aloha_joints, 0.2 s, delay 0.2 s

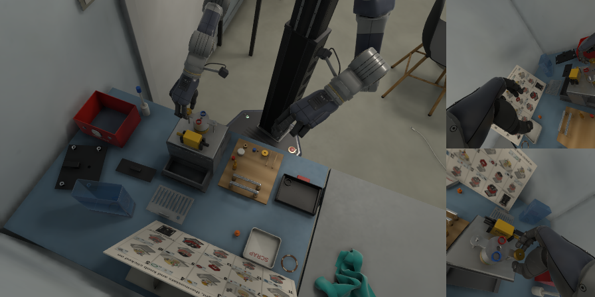R joints 29 20 -60 89 2 -65 25, 507 -74 223, 0 0 -100, 99 17 -1, 28, tips 14 25 124, 24 69 126, 6 67 125, -10 43 56, -22 42 51. L joints 74 24 -52 119 47 -83 -20, 456 270 414, 25 -9 -96, -91 33 -26, 64, tips 15 -7 125, 24 -86 126, 7 -86 126, -10 -41 66, -21 -39 59. Torso joints 809. Base. Camera 898 404 1068, -38 -30 -88, -67 74 4
[1.291, 0.417, -0.899, 2.084, 0.815, -1.457, -0.355, 0.67, 0.015, -0.007, 0.125, 0.024, -0.086, 0.126, 0.007, -0.086, 0.126, -0.010, -0.041, 0.066, -0.021, -0.039, 0.059, 0.499, 0.346, -1.042, 1.558, 0.041, -1.142, 0.435, 0.30, 0.014, 0.025, 0.124, 0.024, 0.069, 0.126, 0.006, 0.067, 0.125, -0.010, 0.043, 0.056, -0.022, 0.042, 0.051, 0.809, 0.000, 0.000, 0.000]

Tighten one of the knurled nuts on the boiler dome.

[1.290, 0.418, -0.899, 2.084, 0.814, -1.457, -0.353, 0.67, 0.015, -0.007, 0.125, 0.024, -0.086, 0.126, 0.007, -0.087, 0.126, -0.010, -0.040, 0.065, -0.021, -0.039, 0.059, 0.634, 0.552, -1.107, 1.390, 0.831, -1.095, -0.592, 0.30, 0.015, 0.025, 0.124, 0.024, 0.069, 0.126, 0.007, 0.069, 0.125, -0.010, 0.040, 0.065, -0.021, 0.040, 0.058, 0.809, 0.000, 0.000, -0.001]
